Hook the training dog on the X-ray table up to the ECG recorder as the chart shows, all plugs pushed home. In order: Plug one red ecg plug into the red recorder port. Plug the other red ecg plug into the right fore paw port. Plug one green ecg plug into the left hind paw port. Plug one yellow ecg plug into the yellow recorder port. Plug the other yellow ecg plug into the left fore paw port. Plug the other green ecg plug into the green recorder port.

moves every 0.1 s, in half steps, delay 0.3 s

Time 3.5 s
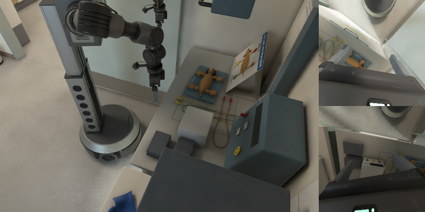C549 R498687439500600500497500600110e451583416 L503675557500600500497500600110e482572608

hold
B501500497
B503500491
R500500500 L500500500 B507500481
B510500471
R501502497 B513500462
R500502496 B516499454
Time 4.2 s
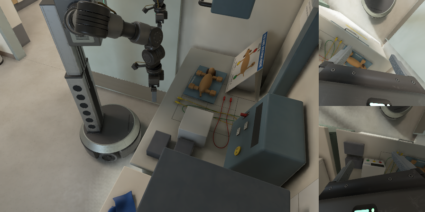C549 R497686438500600500498500600110e450583415 L504674556500600500498500600110e483572607

L500500496 B519499445
B522499439
R499500498 B524499433
B526498426
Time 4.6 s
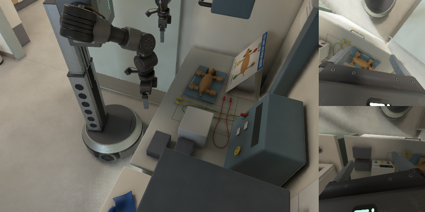C549 R488686426500600500510500599110e441584409 L509675542500600500510500599110e494572597

R499500498 B527498422
B529498420
B529498418
B530498416
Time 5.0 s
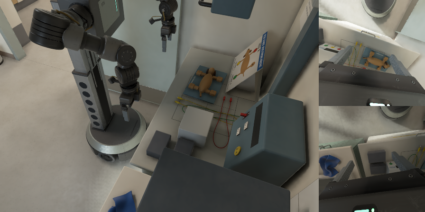C549 R470686407500600500530500595110e421584401 L515675516500600500530500595110e510572575

B530498415
B529498417
B528498419
B527498424
